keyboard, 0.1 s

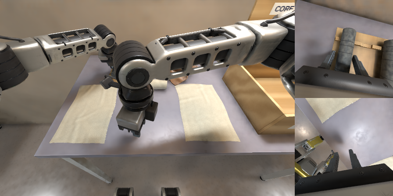R -24 322 171, -1 100 0, 31 0 95, 32. L -153 366 545, -1 89 46, 100 0 1, 55. Base. Head 0 49. Camera 400, 0 75 66, 100 0 0

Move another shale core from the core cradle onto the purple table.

L> s1 x12
